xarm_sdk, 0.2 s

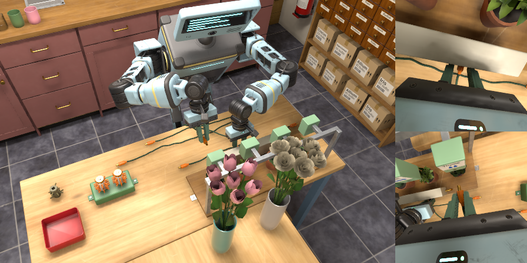R 596 -194 230, 34 2 -94, 7 -100 0, 14. L 566 -8 47, 19 1 -98, 6 -100 0, 30. Base. Camera 1289 -518 1172, -59 25 -76, 37 93 2
right.set_servo_cartesian([595.7, -194.5, 229.7, 180.0, -19.7, 4.0])
right.set_gripper_position(110)
left.set_servo_cartesian([566.1, -8.4, 46.5, -179.9, -10.8, 3.2])
left.set_gripper_position(233)
base.move(0.0, 0.0, 0.0)

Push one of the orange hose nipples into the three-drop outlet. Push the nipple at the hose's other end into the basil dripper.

right.set_servo_cartesian([595.4, -193.5, 229.7, 180.0, -19.7, 4.0])
right.set_gripper_position(0)
left.set_servo_cartesian([565.0, -8.6, 47.6, -180.0, -10.8, 3.1])
base.move(0.1, 0.0, 0.0)
